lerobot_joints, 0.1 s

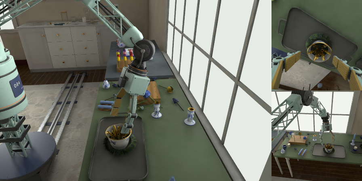R joints 24 63 69 -18 65 -35, 801 -453 129, -36 -15 -92, 36 -93 2, 135. Torso joints 158. Base. Camera 849 -1196 689, 4 88 -48, 100 -6 -3
{"j1.pos": 24.3, "j2.pos": 62.8, "j3.pos": 69.3, "j4.pos": -18.3, "j5.pos": 65.0, "j6.pos": -34.7, "grip.pos": 77, "t1.pos": 157.5, "forward.pos": 0.0, "left.pos": 0.0, "turn_left.pos": 0.0}

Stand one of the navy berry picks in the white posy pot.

{"j1.pos": 24.1, "j2.pos": 59.9, "j3.pos": 74.9, "j4.pos": -18.6, "j5.pos": 63.6, "j6.pos": -33.3, "grip.pos": 77, "t1.pos": 157.6, "forward.pos": 0.1, "left.pos": 0.0, "turn_left.pos": 0.0}
